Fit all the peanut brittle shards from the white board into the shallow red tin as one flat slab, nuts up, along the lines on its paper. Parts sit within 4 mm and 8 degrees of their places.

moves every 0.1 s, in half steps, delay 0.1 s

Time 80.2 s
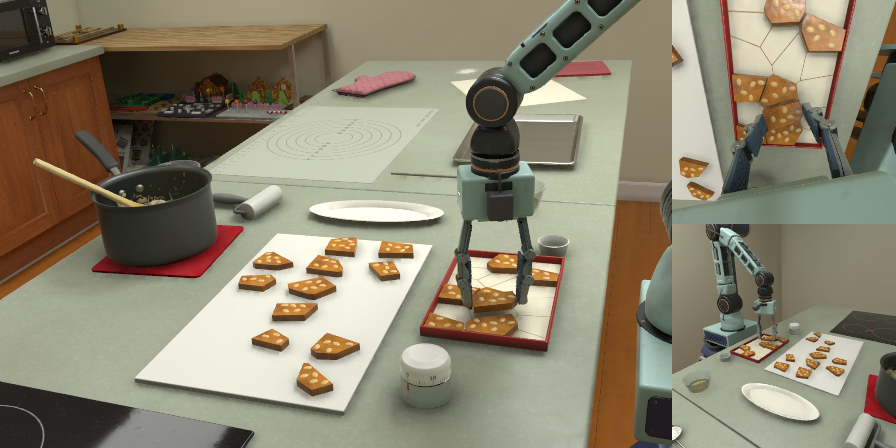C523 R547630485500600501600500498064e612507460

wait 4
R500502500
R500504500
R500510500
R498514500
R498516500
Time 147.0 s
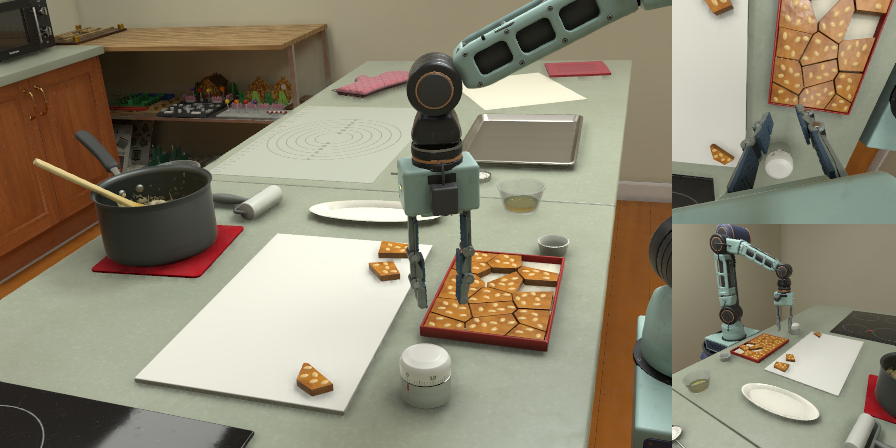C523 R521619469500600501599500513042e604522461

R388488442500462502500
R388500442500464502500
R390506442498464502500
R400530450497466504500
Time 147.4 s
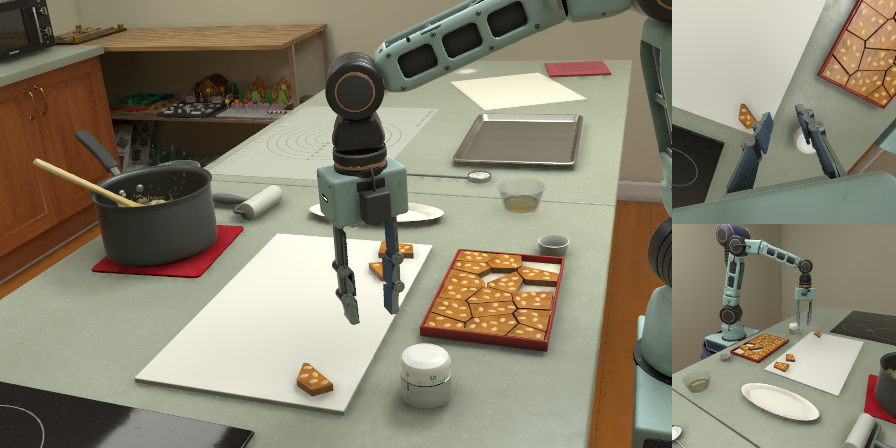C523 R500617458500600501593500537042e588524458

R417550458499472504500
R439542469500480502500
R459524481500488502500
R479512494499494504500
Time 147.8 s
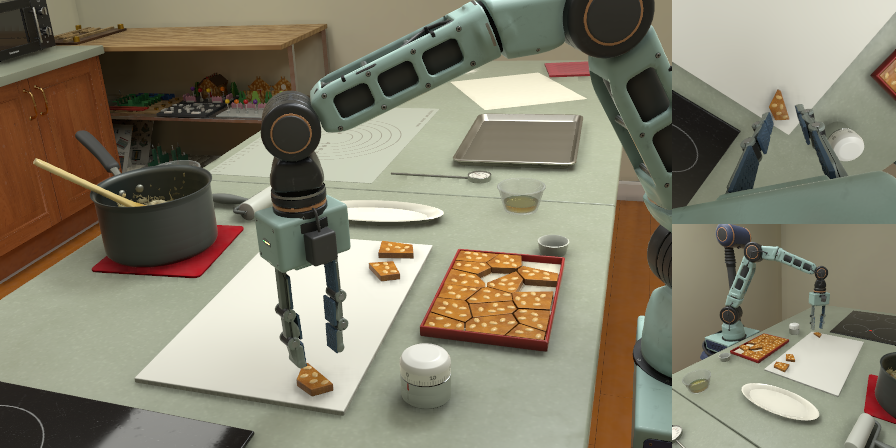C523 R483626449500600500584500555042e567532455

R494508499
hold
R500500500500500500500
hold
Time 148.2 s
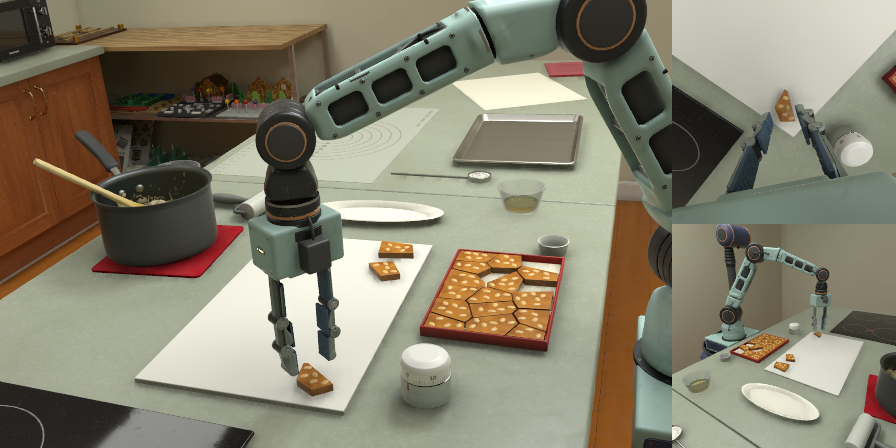C523 R482627449499600500583501555042e567532455

hold
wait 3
R500518502
R500532502
R500532500
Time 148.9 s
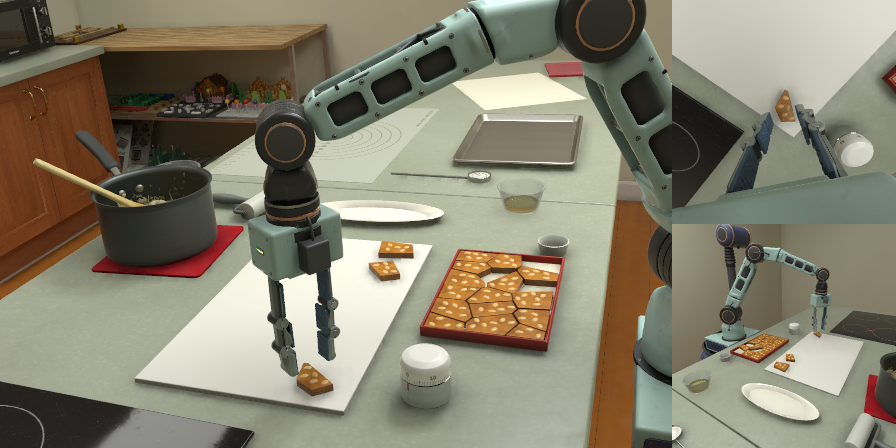C523 R482628449499600500583501555042e566532455

R500520498
R500510500
R500506500500500500484
hold
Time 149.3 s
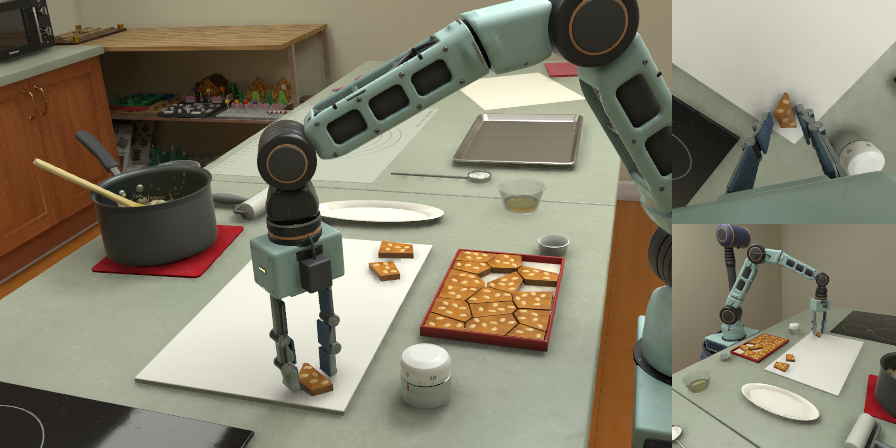C523 R482633449499600500583501555042e565533455

hold
hold
R500498500
R500484500500500500495
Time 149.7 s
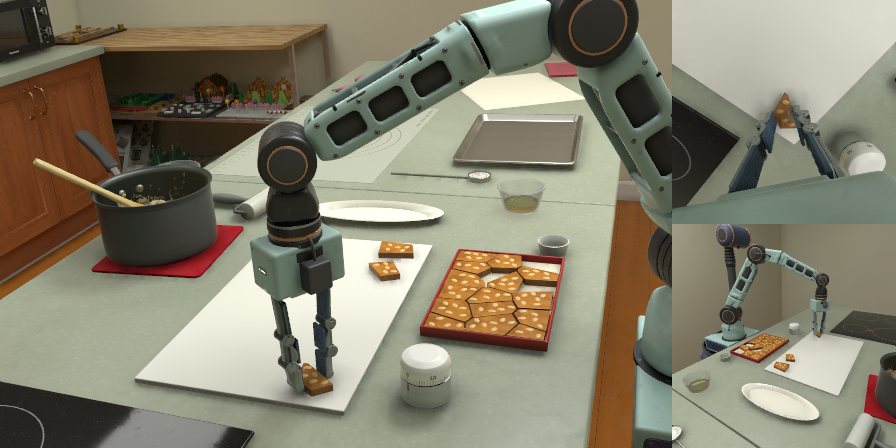C523 R482633449499600500583501555030e565533455

R504470503500502500500
R521472519500514500500
R539480537500526500500
R562488556500540500500
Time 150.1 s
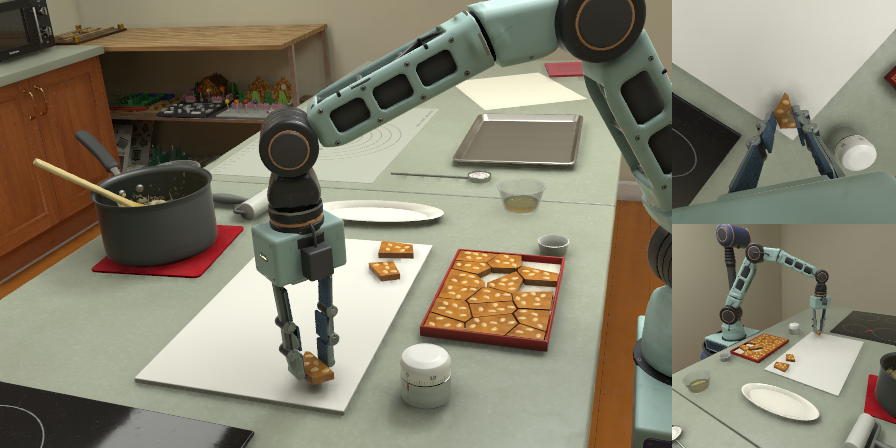C523 R484629450499600500586501552030e568532455

R579490572500552500500
R584492575500556498500
R584494577500556498500
R584498577500556498500
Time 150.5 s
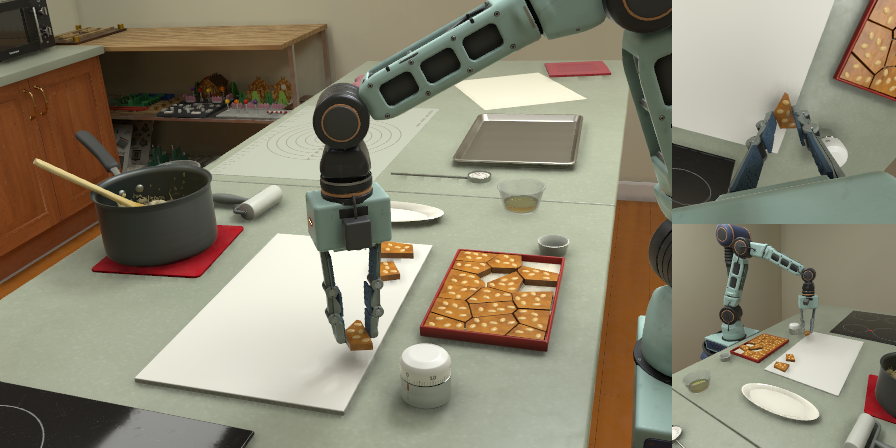C523 R502626467498600500599502513030e587524460

R586498577500556498500
R586498575500554498500
R586500575500556498500
R584500577500556498500
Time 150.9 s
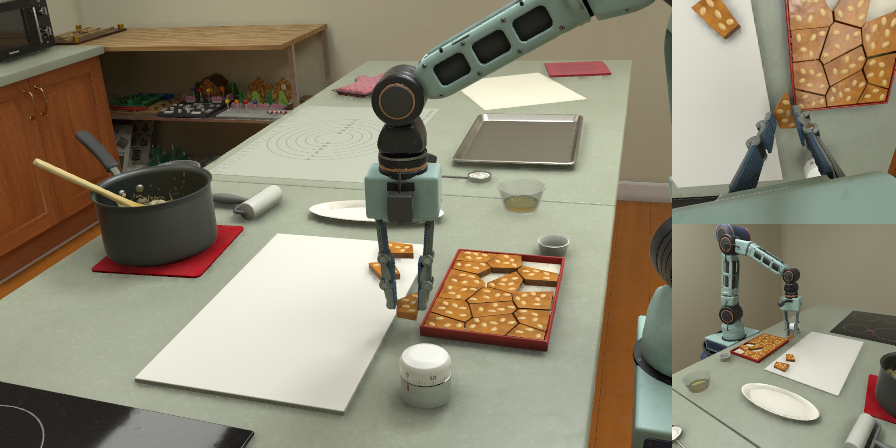C523 R518626482498600500597502475030e598522462

R582502577501554496500
R584504577501556496500
R584506575502554498500
R575506569502550498500
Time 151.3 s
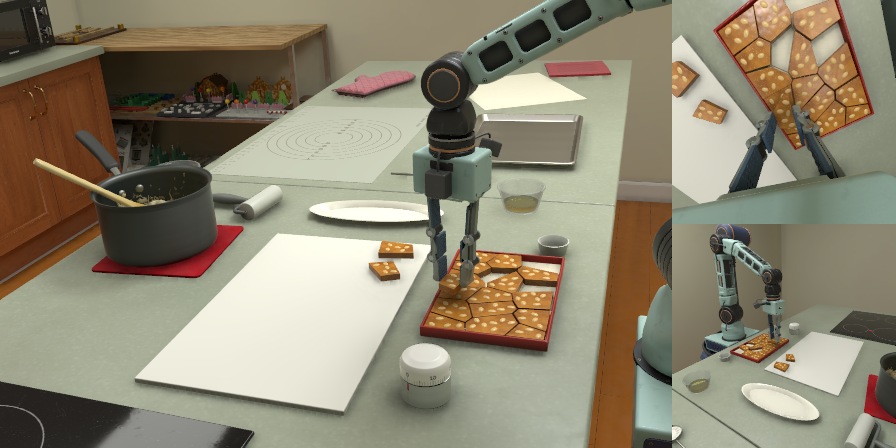C523 R537627498499600500578501437030e609522463

R561506558500542498500
R544508542500530498500
R529508527502520498500
R514508513
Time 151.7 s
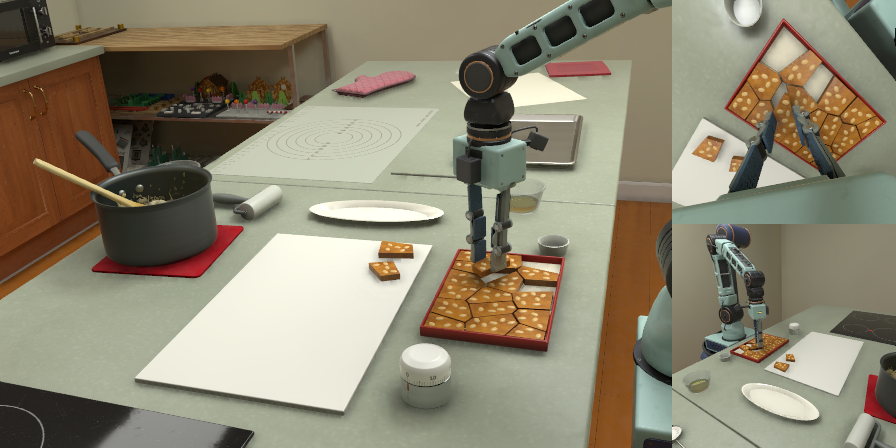C523 R552628512499600500553501415030e615522462

R505508505
R502504502500500500500
hold
R498500500
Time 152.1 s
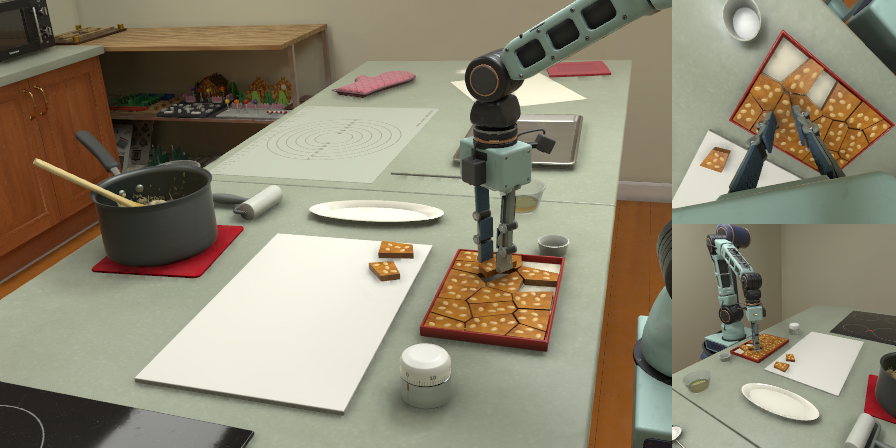C523 R553630513500600501551501414030e614522462

hold
hold
hold
hold
R500502498500498500500
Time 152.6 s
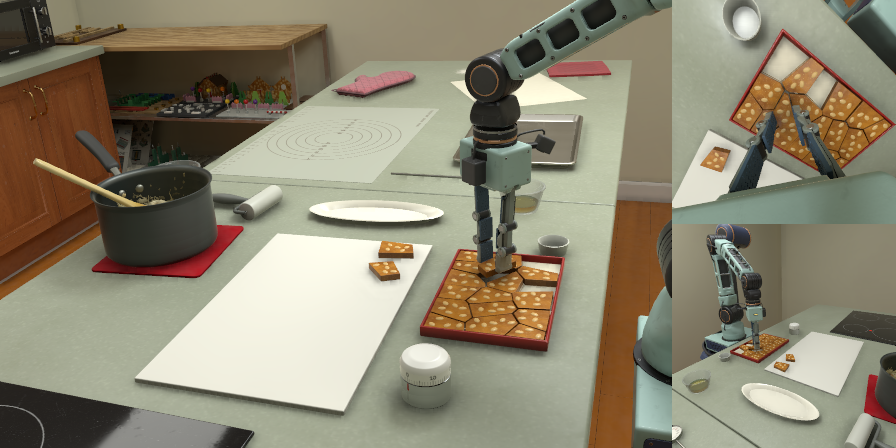C523 R553630513500600501551501414030e614522462

R498506498
R498510498500498500500
R500514500
R502510500
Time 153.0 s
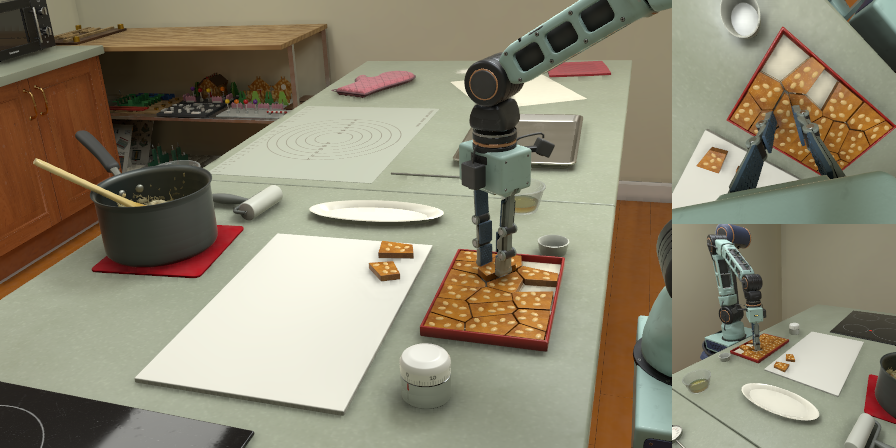C523 R553632513500600501552501414030e613522462

R500506500
hold
hold
hold
R500500500500500500510
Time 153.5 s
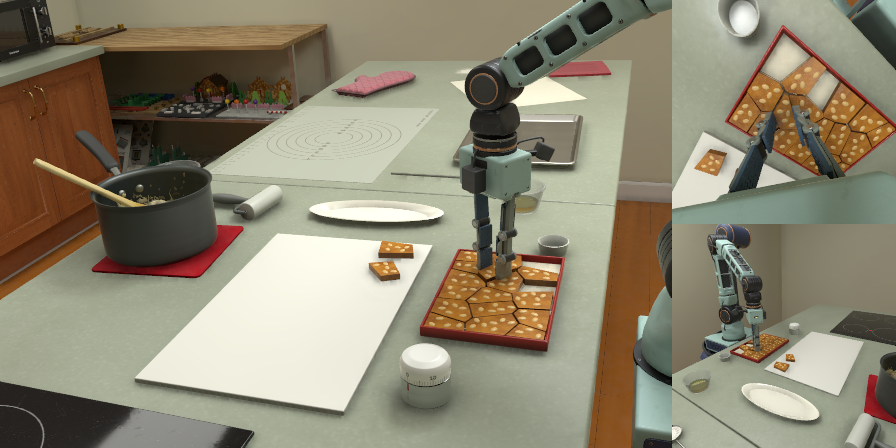C523 R553633513500600501552501414030e613522463

R500500500500500500508
hold
hold
R500498500
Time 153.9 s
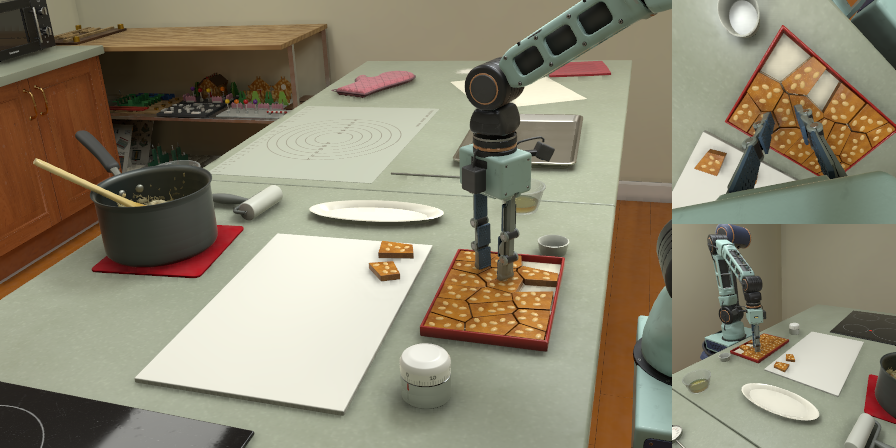C523 R553633513500600501552501414039e613522463

R500486500
R496474501500502500523
R474472505498510500500
R448474512498518500500
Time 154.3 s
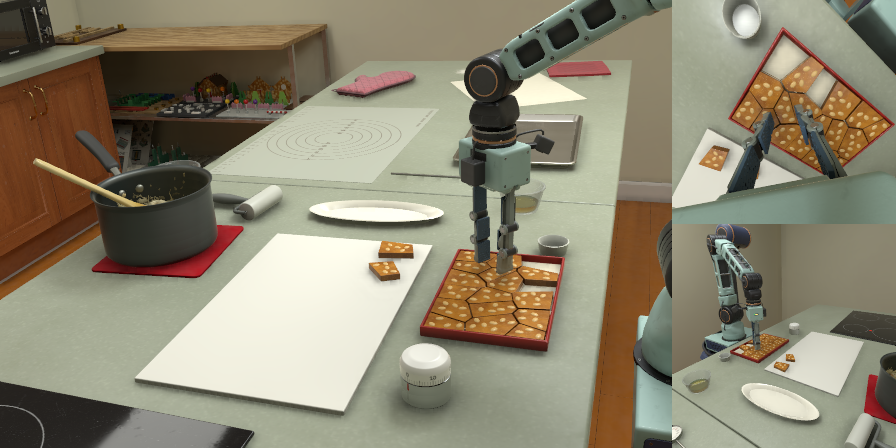C523 R551628513499600501549501413047e613522462

R420478520500528500500
R401482524500538500500
R393490524500540500500
R393496524500540500500
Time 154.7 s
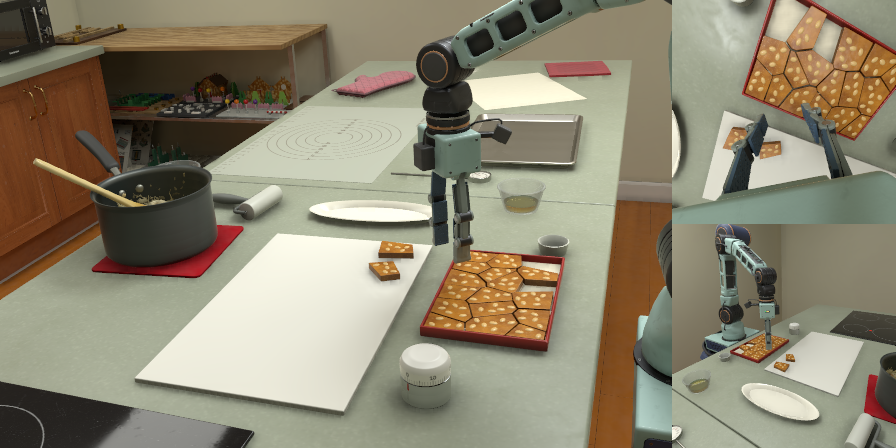C523 R533624517500600500529500404062e600522465

R403500523502536502500e410522512
R419506518502530502500
R442510512502522502500
R463512511500514502500
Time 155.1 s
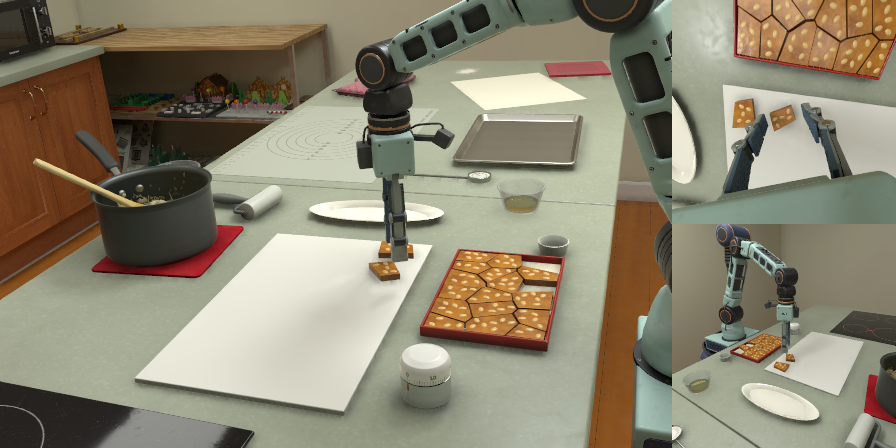C523 R512625522501600500502500400062e577528469

R482510506500508502500
R493506503
R500504500
hold
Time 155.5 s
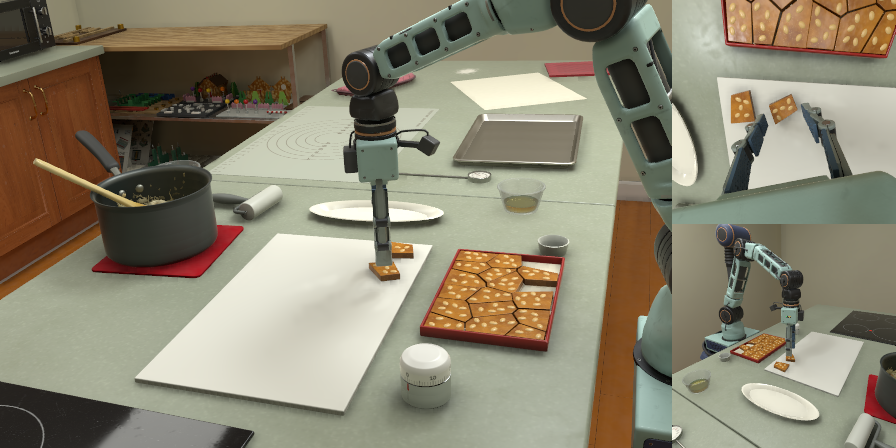C523 R510627522500600500499500400062e575529470

hold
hold
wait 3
R500516500
R500530500502500500500
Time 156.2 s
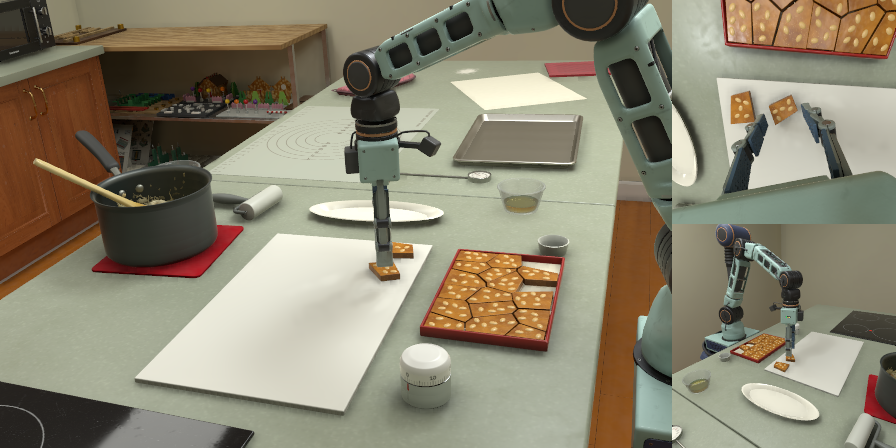C523 R510627522500600500499500400062e575529470

R500530500
R500520500
R500512500
R500506500500498500484
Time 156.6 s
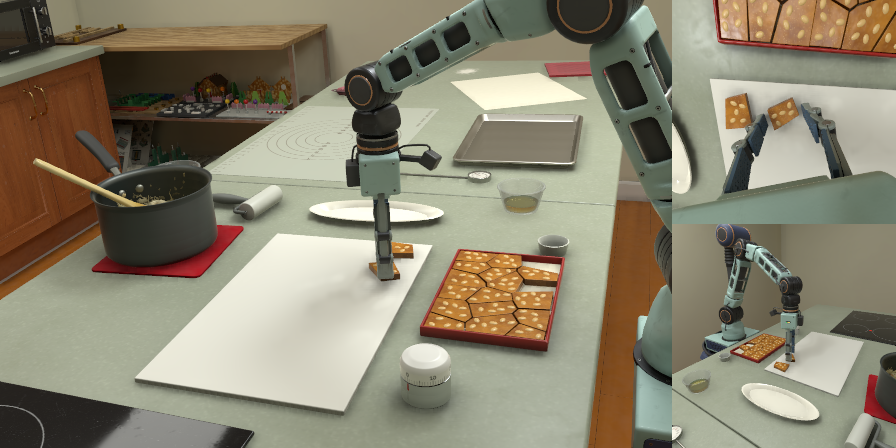C523 R510633522500600501499501400062e573530470

hold
R500500500500500500500
hold
hold
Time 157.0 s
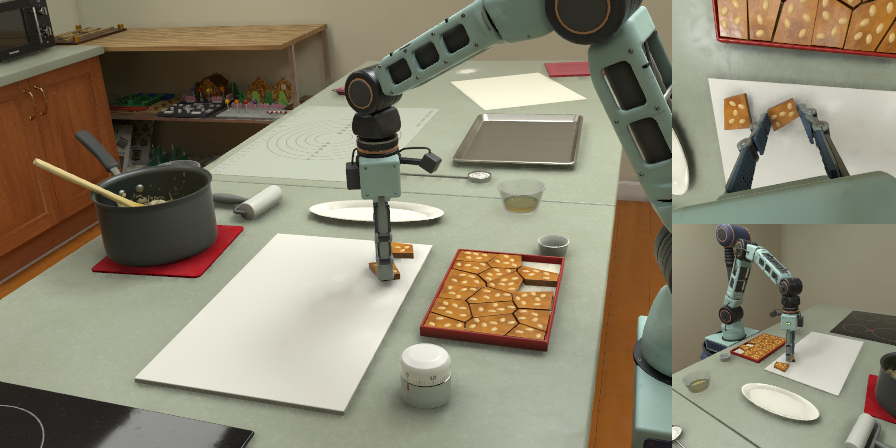C523 R510633522500600501499501400049e573530470

hold
R500498500500500500495
R500484500
R504470499500498500500
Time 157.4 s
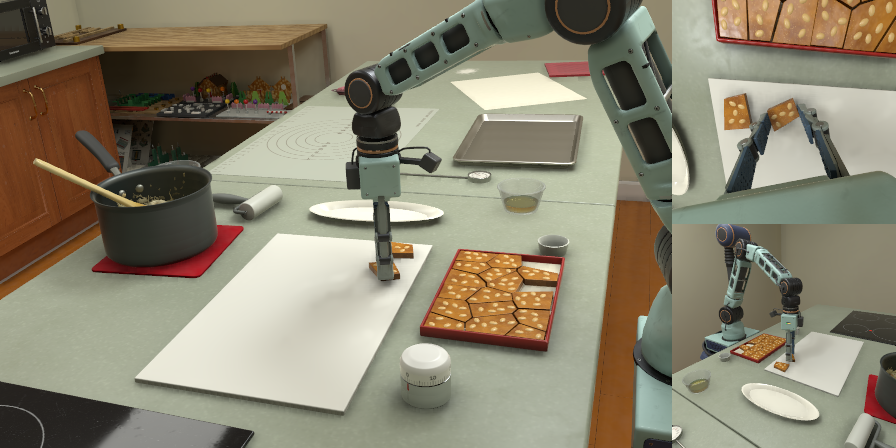C523 R510632522500600501499501400049e574529470

R527470489500486500500
R554478479500470500500
R583484464500454500500
R603490456498442500500
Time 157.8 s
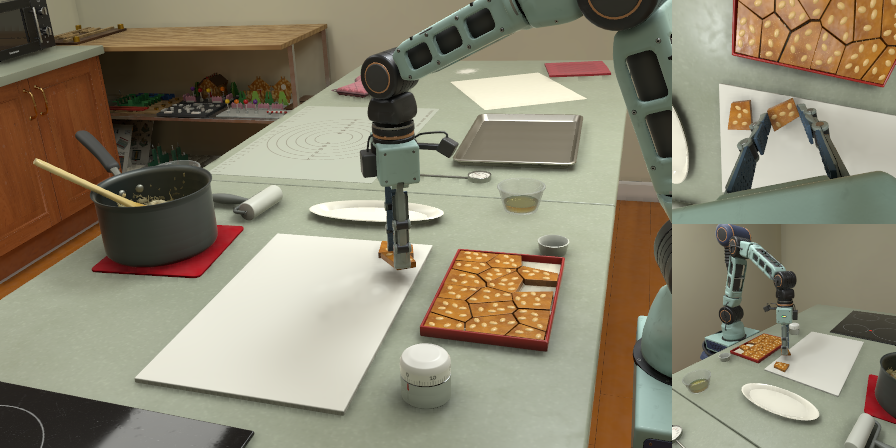C523 R518627519499600501515501401049e581526469

R614494454498436498500
R616496453500436498500
R614500453500436498500
R614504454498436498500
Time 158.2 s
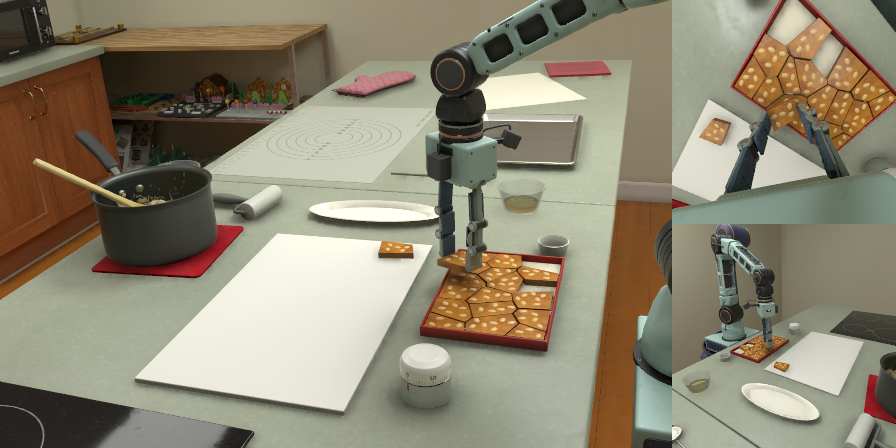C523 R542626509498600501558502419049e607522464

R602508460499444496500
R583508466499454496500
R561510474498466498500e570518496
R540512484498478498500
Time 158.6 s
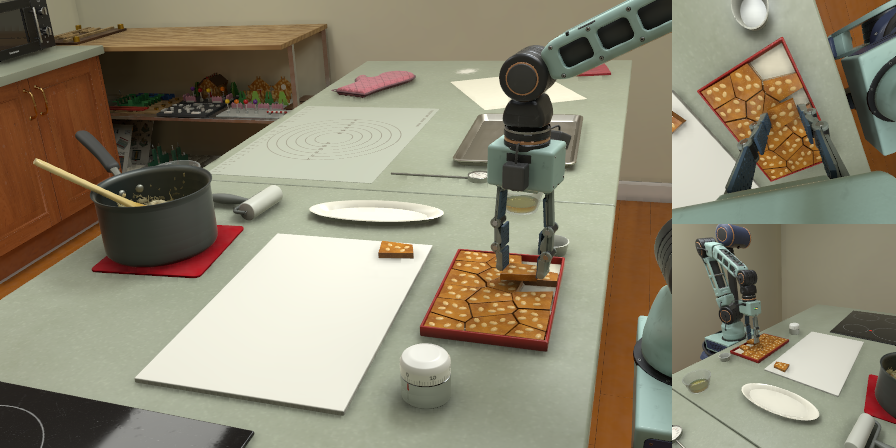C523 R564628500498600501587502450049e636526459

R522510492500488498500
R507508497
hold
hold
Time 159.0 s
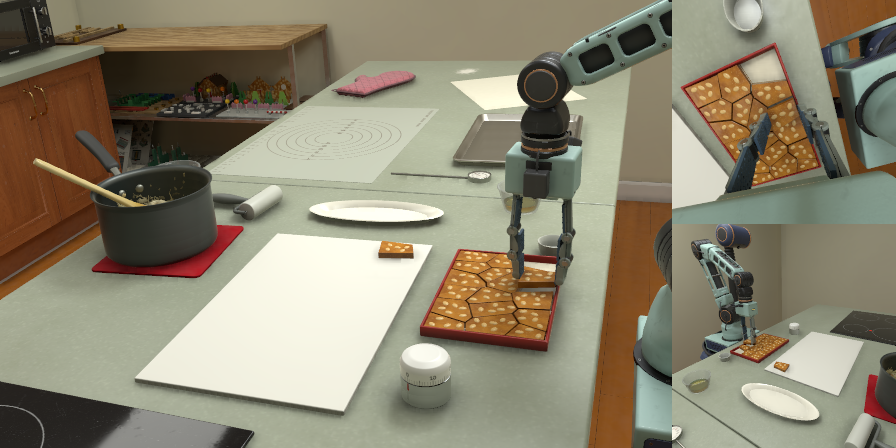C523 R567630499499600501589501455049e639527459

hold
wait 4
R500502502
R500504502498498500500
R500510502
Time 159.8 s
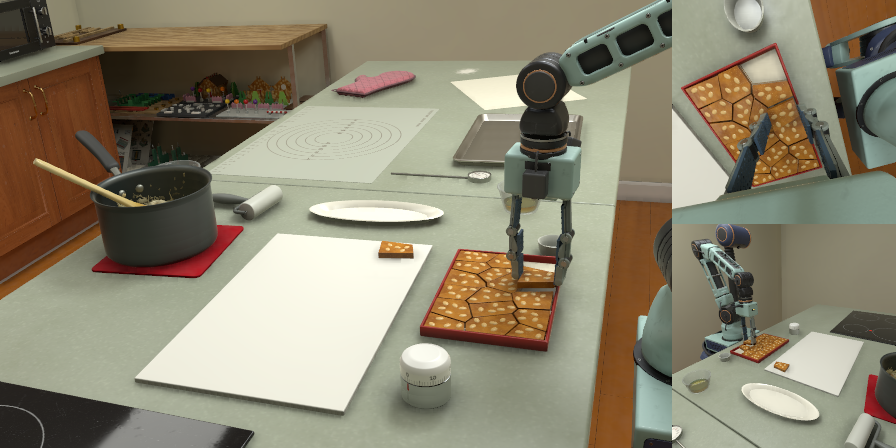C523 R567630500499600500589501455049e638526459

R500512502
R500510500
hold
hold
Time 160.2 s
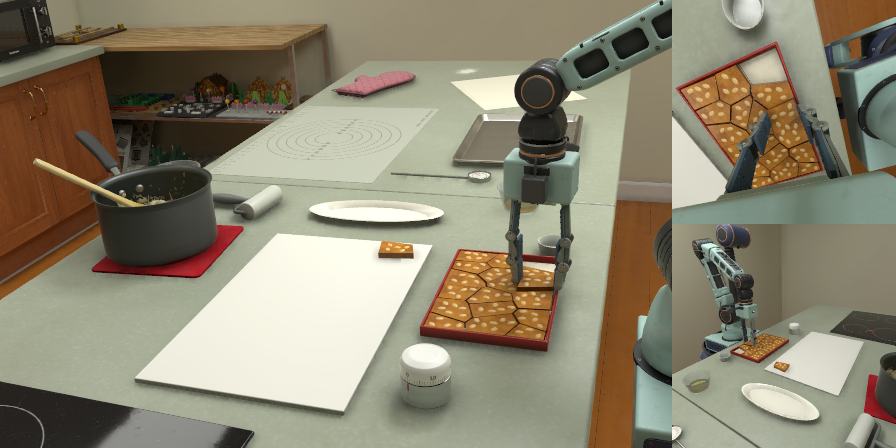C523 R567632500499600500589500455049e636526460

hold
R502500498
hold
R500500500
hold
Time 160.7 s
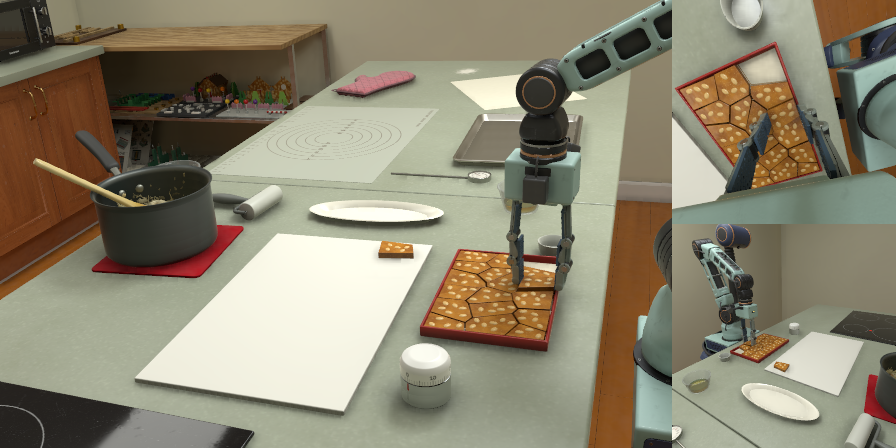C523 R567632500499600500589501455049e637526460

R500500500500500500510
R500500500500500500508
hold
hold
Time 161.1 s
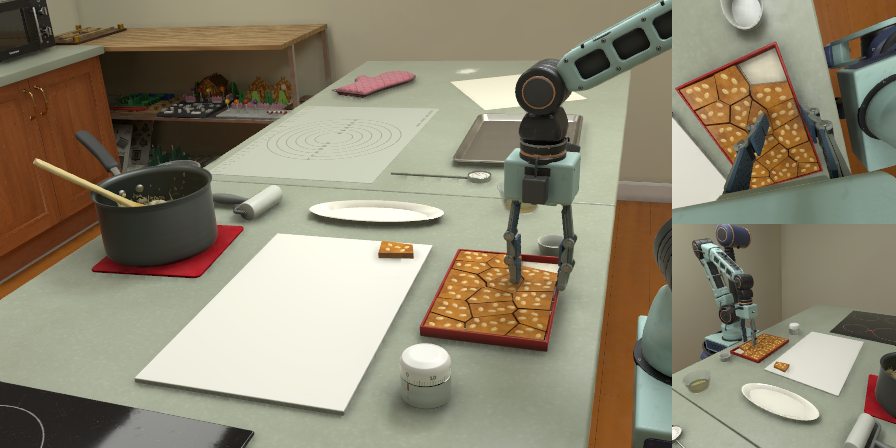C523 R567632500499600500589501455057e636526460

R500498500
R500486500
R497474504500498500513
R478472518500494500500
R451478537500490500500
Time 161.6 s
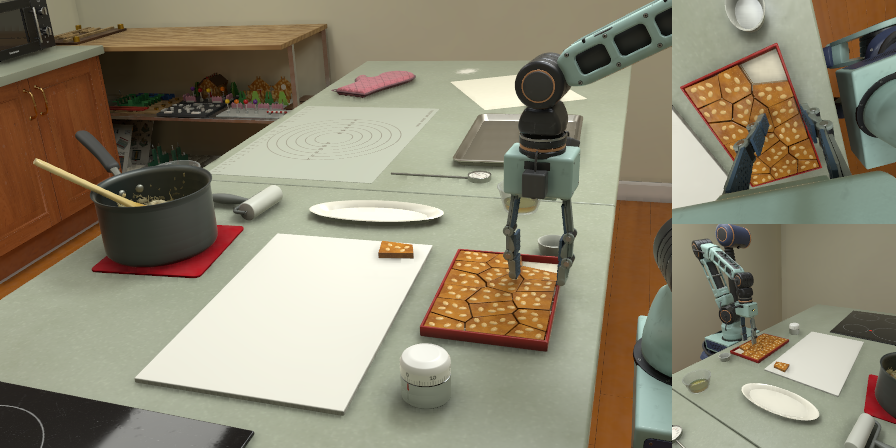C523 R566628500499600500590501456064e636526460

R422482559500482500500
R405484572500478500500
R400490577500476500500
R397492581502476500500
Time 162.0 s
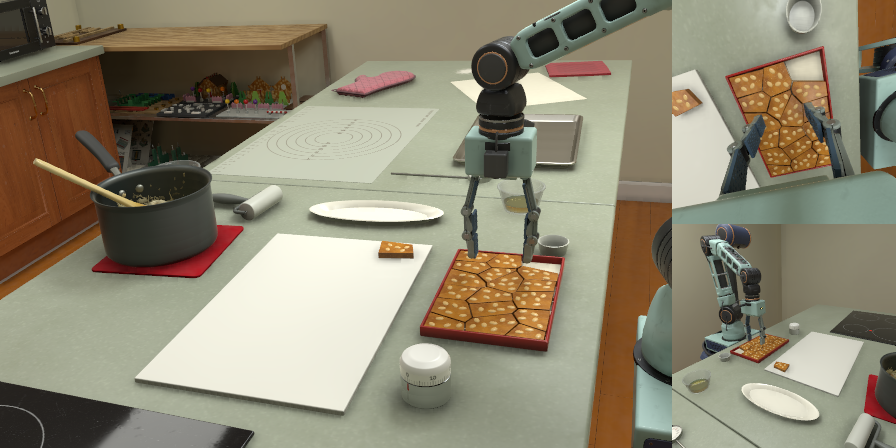C523 R552625511500600499594500467070e618522464

R399496581502476502500
R402500577502476502500
R409506571502480502500
R422508559502484502500
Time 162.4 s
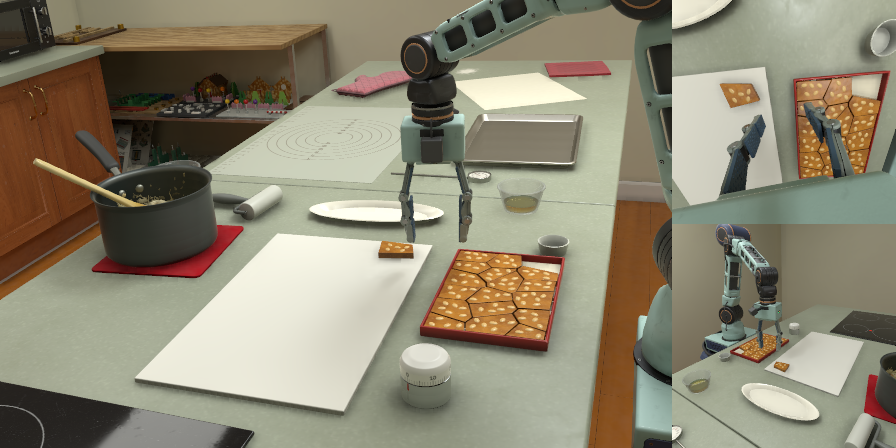C523 R527624530501600499599499487070e580527470

R444510543502486502500
R466512527502490502500
R483510515
R495506505
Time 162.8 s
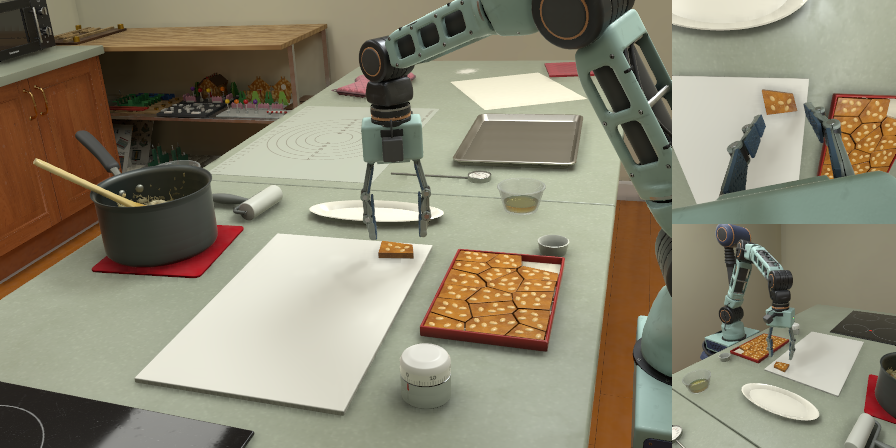C523 R516626538500600500600500496070e570531474

R500502500
hold
hold
hold
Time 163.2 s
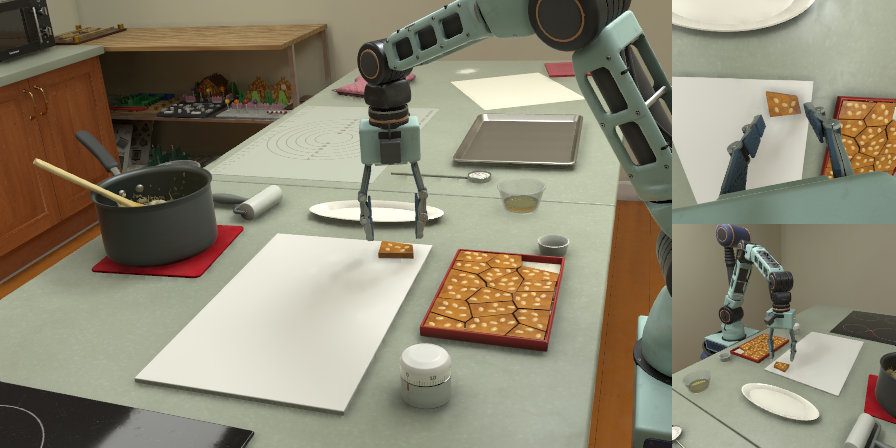C523 R516627539499600500600501496070e570532474

hold
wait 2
R500518500
R500534500
R500532500
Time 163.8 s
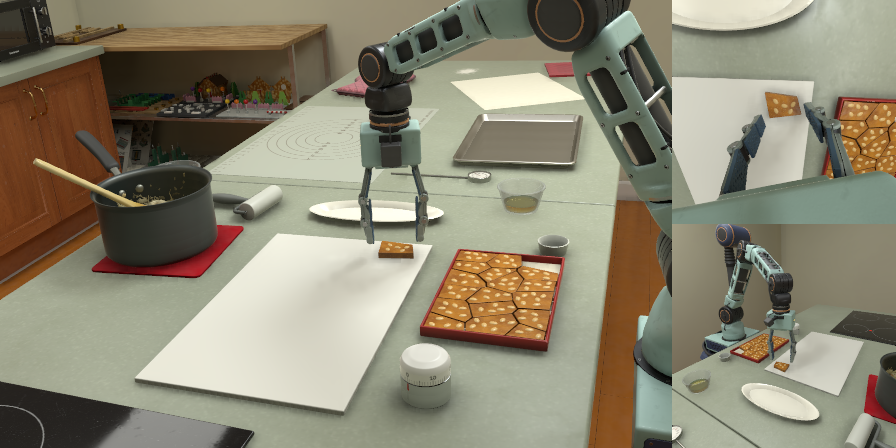C523 R516629539500600500600500496070e570532474

R500520500
R500510500
R500506500500500500484
hold
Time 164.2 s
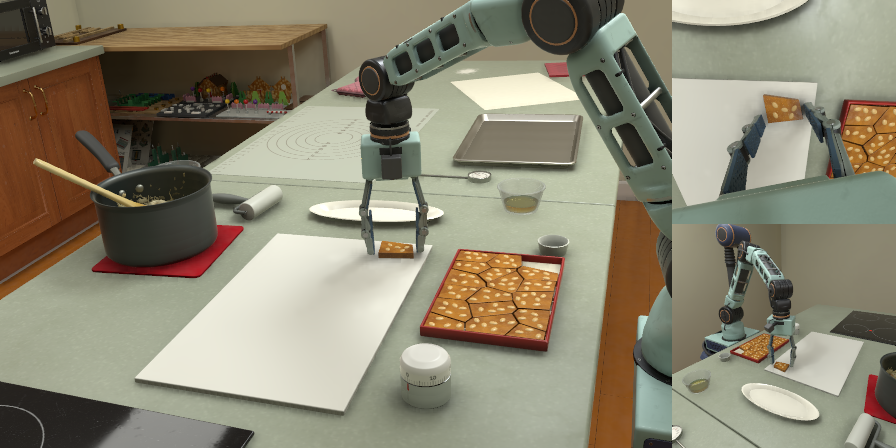C523 R516633539500600500600500496070e568533475

hold
R500500500
R500498500
R500484500
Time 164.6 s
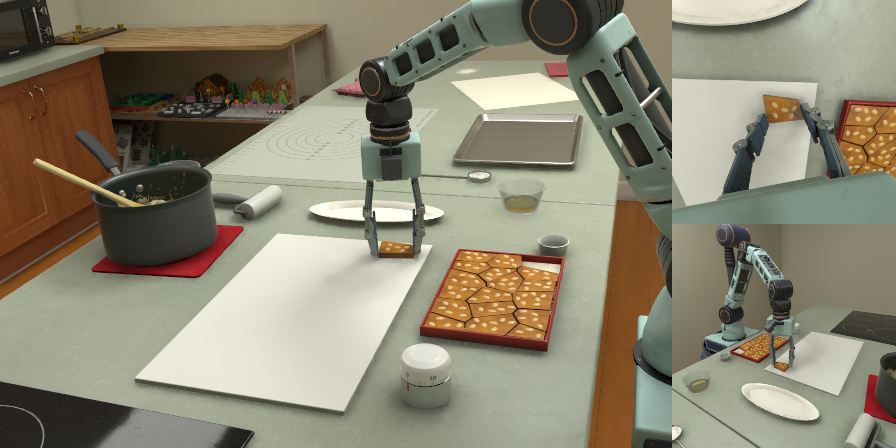C523 R516633539500600500600500496059e568533475

R502470500500502500500
R511474496500518500500
R520484492500536500500
R533490489500554500500
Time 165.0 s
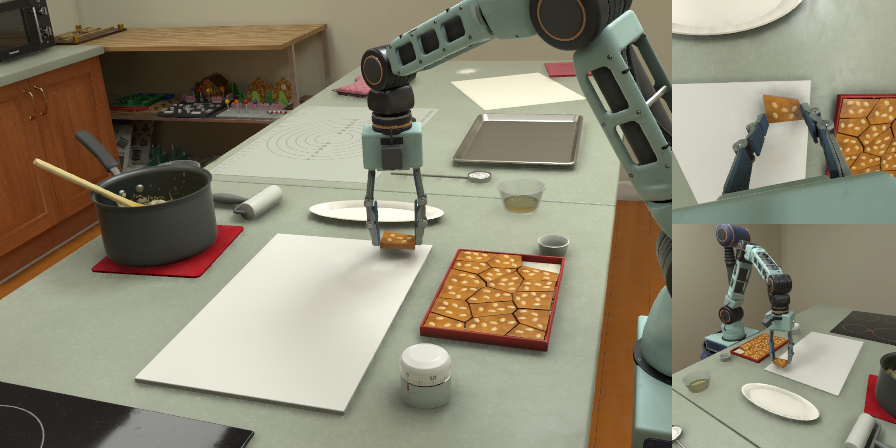C523 R517629539499600500599501486059e570532474

R542492486500568498500e523486476
R546494487500572498500e523486476
R544494485500572498500e529486480
R546496485498576500500e532486482
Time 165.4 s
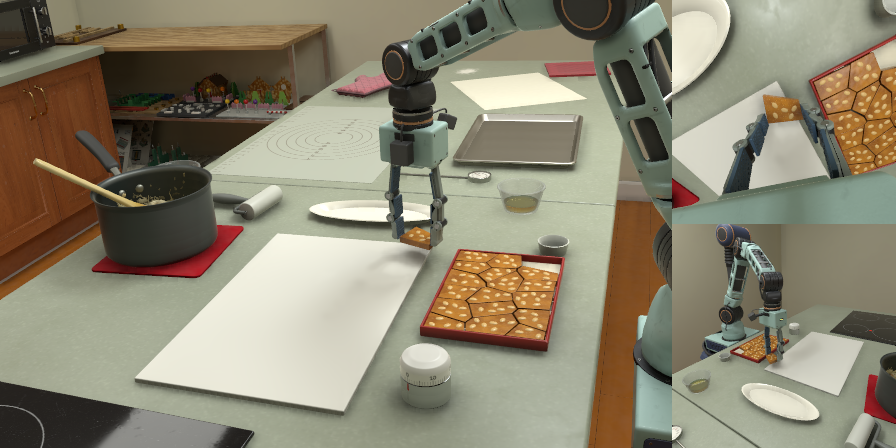C523 R528627535500600501576501434059e578527469

R546496485498576500500
R544498487500574498500
R546498485500576498500
R546498485500576500500
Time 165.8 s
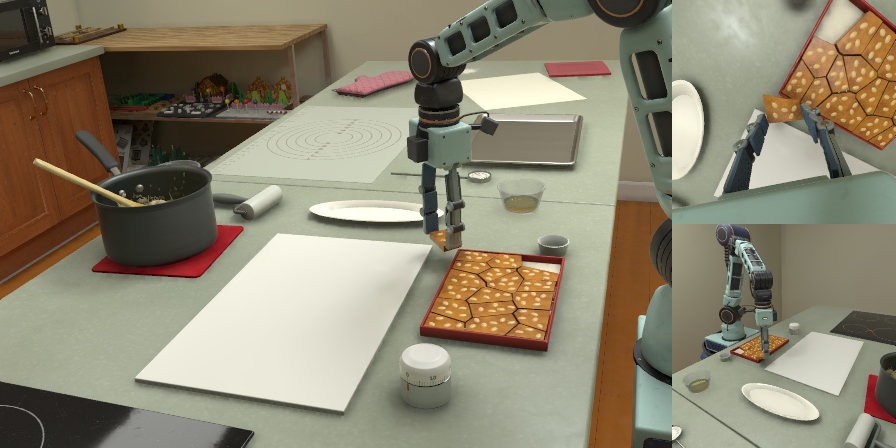C523 R536626532500600501534501406059e584525466

R546498485500574500500
R544500485498574498500
R544500487498576498500
R544500487500574500500
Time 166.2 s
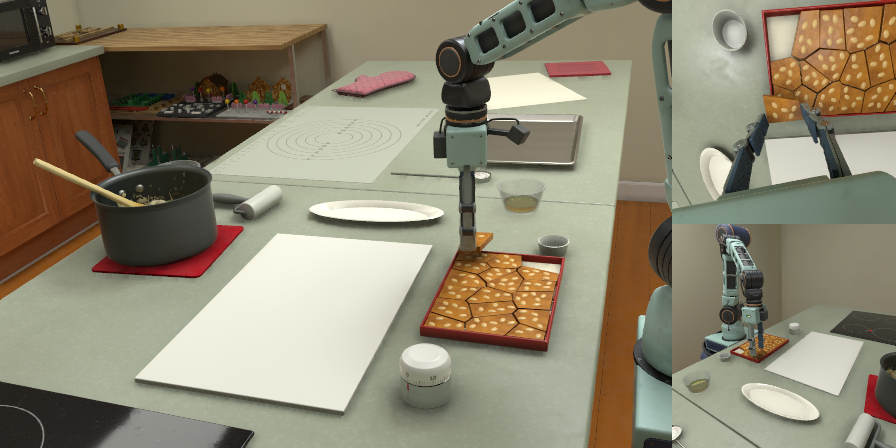C523 R546626529500600500478501402059e595523465

R546500485500574500500
R548498484500576500500
R546494485498576498500
R546494485498576500500
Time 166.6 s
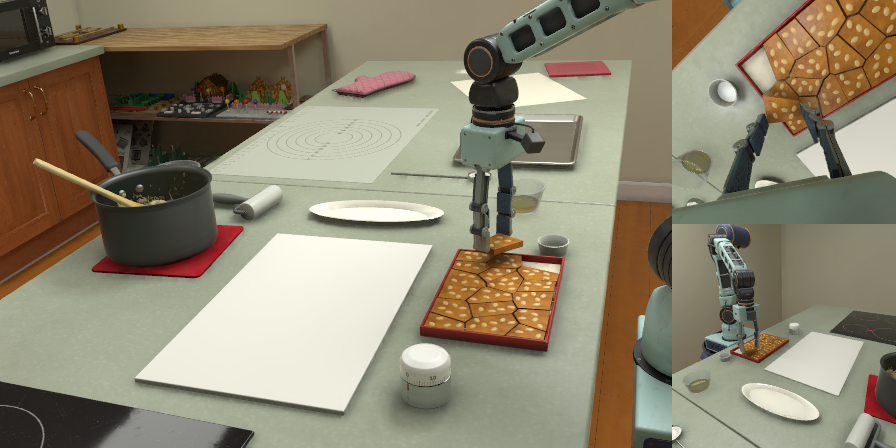C523 R558626526500600500425500434059e614522467

R546498485500576500500
R546498485500576498500
R544498485500574498500
R540498486500566500500e544508487
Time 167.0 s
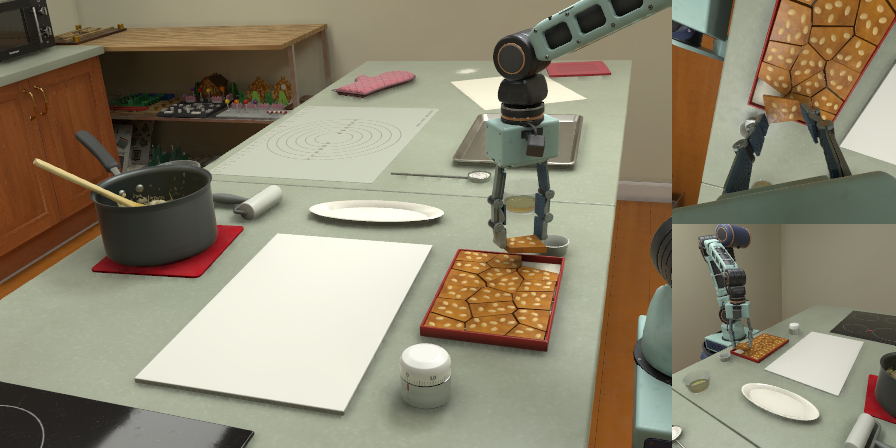C523 R566625523500600500402500479059e623523466

R535498489500558500500e535508487
R524504493498542500500
R515508495498528498500
R509520498
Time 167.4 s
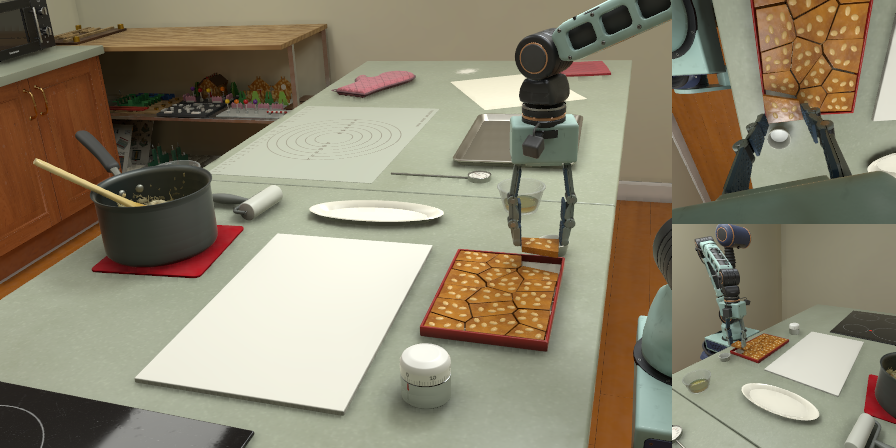C523 R573626521501600500402501519059e631524463

R502528498500504500500
R500520500
hold
R500500500
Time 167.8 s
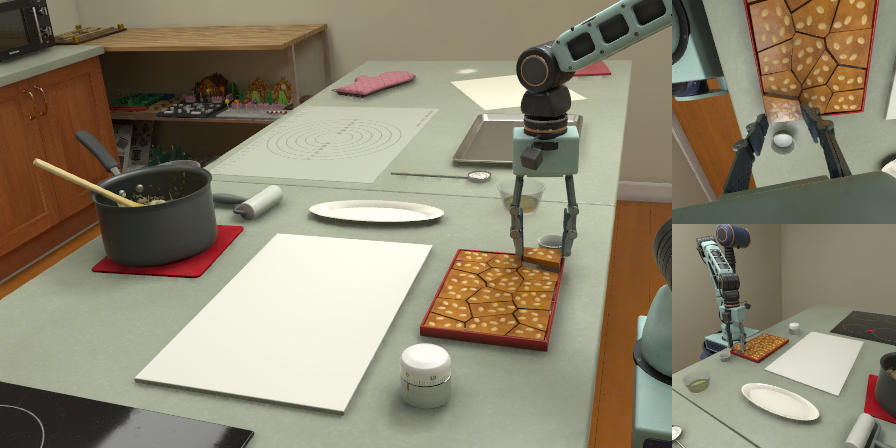C523 R574630521501600500402501521059e629524463

hold
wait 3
R498502500502500500500
R498504500502502502500
R500510500
